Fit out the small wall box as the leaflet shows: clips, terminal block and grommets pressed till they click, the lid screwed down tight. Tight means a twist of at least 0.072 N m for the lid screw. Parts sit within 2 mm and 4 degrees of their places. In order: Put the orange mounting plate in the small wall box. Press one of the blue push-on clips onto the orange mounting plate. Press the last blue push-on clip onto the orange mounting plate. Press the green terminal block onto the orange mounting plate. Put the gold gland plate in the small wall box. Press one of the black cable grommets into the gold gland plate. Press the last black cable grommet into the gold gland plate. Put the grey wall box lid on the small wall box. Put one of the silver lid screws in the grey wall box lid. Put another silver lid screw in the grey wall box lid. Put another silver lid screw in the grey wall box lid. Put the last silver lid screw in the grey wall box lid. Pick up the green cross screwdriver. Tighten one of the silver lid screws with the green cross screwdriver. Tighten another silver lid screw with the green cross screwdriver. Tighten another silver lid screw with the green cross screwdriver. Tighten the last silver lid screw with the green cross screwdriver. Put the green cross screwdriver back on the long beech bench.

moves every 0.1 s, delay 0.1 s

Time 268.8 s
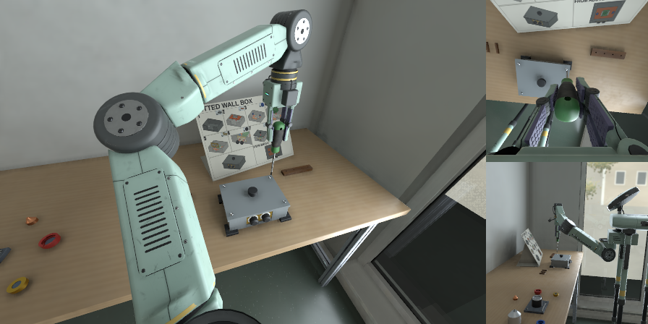C538 R528559362500600500588500548031e462530310 E484537

R500500500500441500500e500499499
R500500499500447500500e500502501
R500499499500457500500e500502501
R500500500500475500500
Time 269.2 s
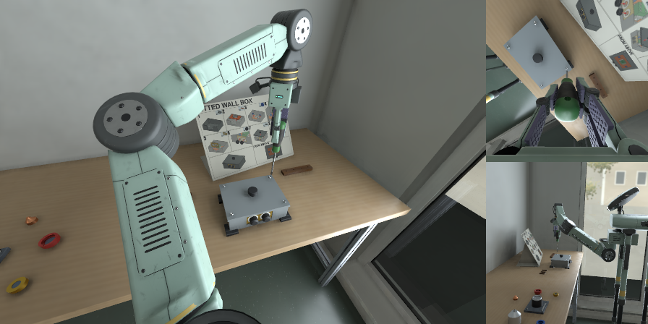C538 R528558362500600500525500597031e462530310 E484537

hold
hold
R500499500500500500500
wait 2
R498504500
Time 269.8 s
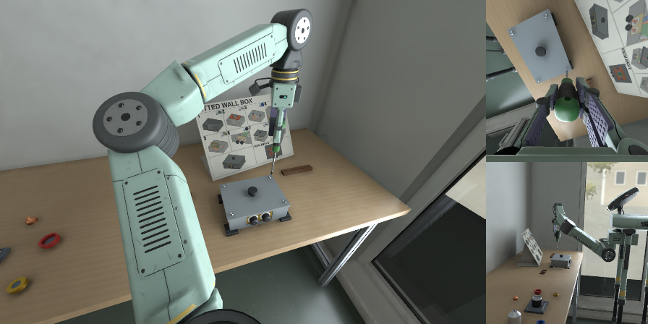C538 R528558362500600500510500599031e462530309 E484537

R496508500
R496509501
R498508501500503500500
R500505500500518500500
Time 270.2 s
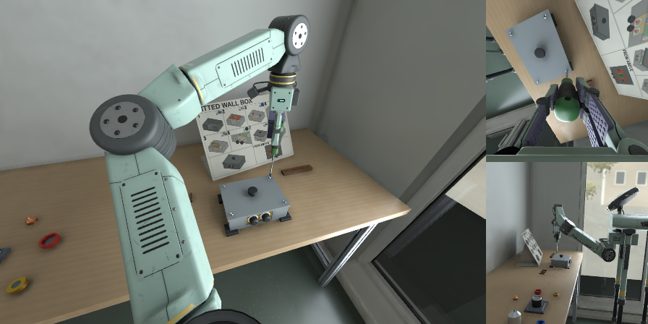C538 R527561363500600500510500599031e461531309 E484537

R500503500500536500500
R500502501499549500500
R500502501499556500500
R500502500500561500500e501519512
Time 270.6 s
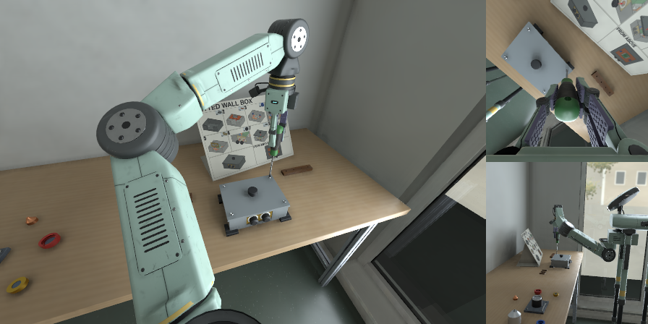C537 R527562363500600500553500585031e460534312 E484537

R500502500500561500500
R500502501499560500500e500506503
R500502501499560500500e499501500
R500502500500561500500e499499499
